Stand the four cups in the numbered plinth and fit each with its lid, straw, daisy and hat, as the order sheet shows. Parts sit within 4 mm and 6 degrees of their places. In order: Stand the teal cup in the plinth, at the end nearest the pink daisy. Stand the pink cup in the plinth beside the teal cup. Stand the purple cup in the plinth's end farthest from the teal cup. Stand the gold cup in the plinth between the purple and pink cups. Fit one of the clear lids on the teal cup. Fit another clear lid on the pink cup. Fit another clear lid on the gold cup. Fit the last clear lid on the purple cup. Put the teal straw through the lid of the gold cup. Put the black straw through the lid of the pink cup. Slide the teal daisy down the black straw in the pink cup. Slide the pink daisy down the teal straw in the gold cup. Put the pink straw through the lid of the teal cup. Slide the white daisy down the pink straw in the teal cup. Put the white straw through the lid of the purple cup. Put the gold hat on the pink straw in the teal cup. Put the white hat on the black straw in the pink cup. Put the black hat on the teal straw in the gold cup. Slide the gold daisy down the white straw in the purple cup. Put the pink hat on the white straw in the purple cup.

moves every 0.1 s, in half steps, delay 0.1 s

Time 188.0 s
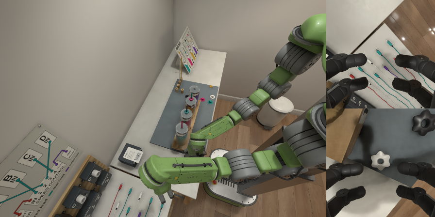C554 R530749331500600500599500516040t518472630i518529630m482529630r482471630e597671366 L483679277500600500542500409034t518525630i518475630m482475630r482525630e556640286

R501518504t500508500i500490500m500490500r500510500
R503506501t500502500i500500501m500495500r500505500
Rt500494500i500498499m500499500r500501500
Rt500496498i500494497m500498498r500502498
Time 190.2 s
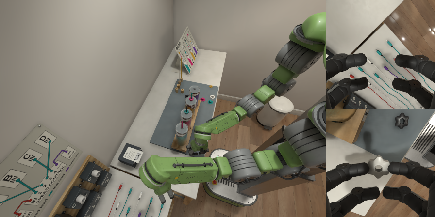C554 R533726330499600500599501516022t519479631i518517631m482510628r482491628e601665368 L483679277500600500542500409034t518525630i518475630m482475630r482525630e556640286

R467400521
R464402524
R464402526
R465402528
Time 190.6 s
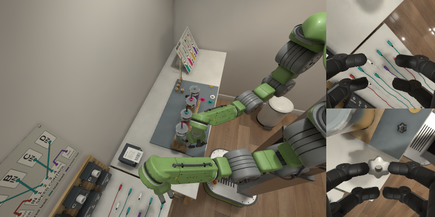C554 R525702335500600500599500516022t519479631i518517631m482510628r482491628e593653367 L483679277500600500542500409034t518525630i518475630m482475630r482525630e556640286

R466406530
R465414534
R464432539
R468452538
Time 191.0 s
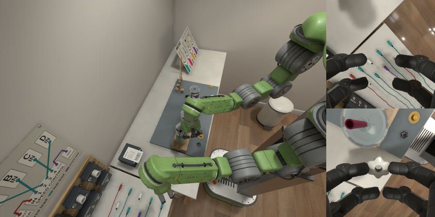C554 R517684341500600500599500516022t519479631i518517631m482510628r482491628e586641368 L483679276500600500542500409034t518525630i518475630m482475630r482525630e557640286

R476470531
R486484521
R494492513
hold
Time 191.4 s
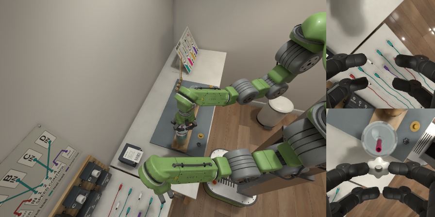C554 R512679347500600500599500516022t519479631i518517631m482510628r482491628e583638369 L483679277500600500542500409034t518525630i518475630m482475630r482525630e557640286

hold
hold
Ri500493497
hold
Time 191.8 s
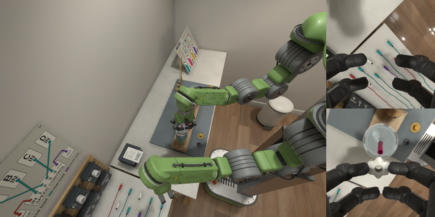C554 R512678347500600500599500516022t519479631i518517631m482510628r482491628e583637369 L483679276500600500542500409034t518525630i518475630m482475630r482525630e557640286

R503500510
R504502520
R505504522
R504508518
R503510510
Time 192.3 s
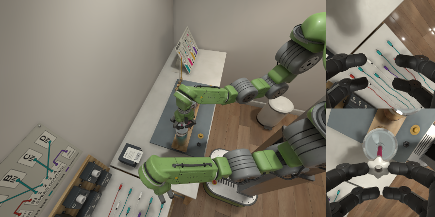C554 R512679350500600500599500516022t519479631i518517631m482510628r482491628e584638371 L483679277500600500542500409034t518525630i518475630m482475630r482525630e557640286

R504512505
R503520501
R503530501
R504540501
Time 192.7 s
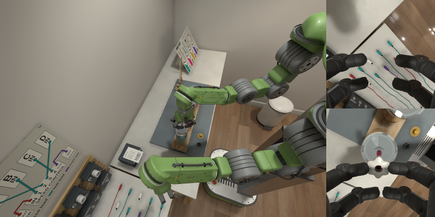C554 R512682351500600500599500516022t519479631i518517631m482510628r482491628e584640371 L483679277500600500542500409034t518525630i518475630m482475630r482525630e557640286

R505546503
R505546503
R503540501
R503528501
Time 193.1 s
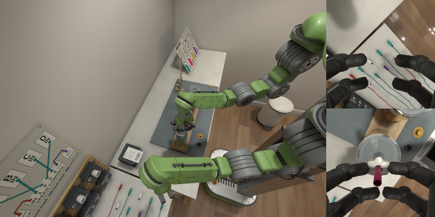C554 R512692351500600500599500516022t519479631i518517631m482510628r482491628e585646371 L483679277500600500542500409034t518525630i518475630m482475630r482525630e557640286

R503518501
hold
hold
hold
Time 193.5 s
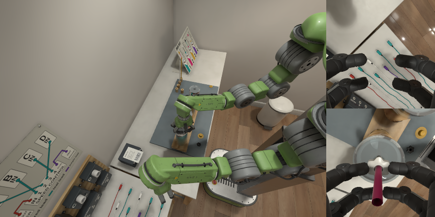C554 R512696351500600500599500516022t519479631i518517631m482510628r482491628e585649371 L483679276500600500542500409034t518525630i518475630m482475630r482525630e557640286

hold
hold
R505498503
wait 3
Rt500502499i500496498
R503500501t500501500i500499500
Rt500499500i500501500m500501500r500499500
Rt500498500i500502500m500502500r500498500
